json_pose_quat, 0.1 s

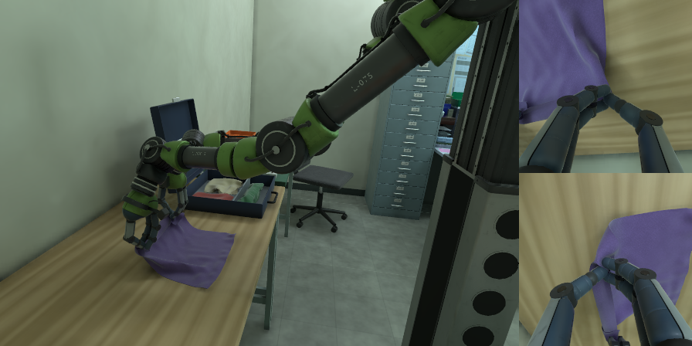R 691 -105 910, 0 0 -100, -100 3 0, 0, tips 0 -6 144, 12 3 146, -12 3 146. L 690 82 909, 5 -11 -99, 38 92 -8, 0, tips 0 6 143, 12 -2 146, -12 -1 145. Base. Camera 291 768 1356, 14 -94 -31, -99 -16 5
{"right": {"position": [0.691, -0.105, 0.910], "rotation": [0.001, 0.697, -0.717, 0.002], "gripper": 0.000, "thumb": [0.000, -0.006, 0.144], "index": [0.012, 0.003, 0.146], "middle": [-0.012, 0.003, 0.146]}, "left": {"position": [0.690, 0.082, 0.909], "rotation": [0.034, 0.193, 0.979, -0.048], "gripper": 0.000, "thumb": [0.000, 0.006, 0.143], "index": [0.012, -0.002, 0.146], "middle": [-0.012, -0.001, 0.145]}, "base": [0.000, 0.000, 0.000]}

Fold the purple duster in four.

{"right": {"position": [0.693, -0.105, 0.908], "rotation": [0.001, 0.697, -0.717, 0.004], "thumb": [0.000, 0.023, 0.126], "index": [0.012, -0.020, 0.133], "middle": [-0.012, -0.021, 0.132]}, "left": {"position": [0.691, 0.082, 0.908], "rotation": [0.033, 0.204, 0.977, -0.046], "thumb": [0.000, -0.019, 0.127], "index": [0.012, 0.022, 0.131], "middle": [-0.012, 0.019, 0.133]}}
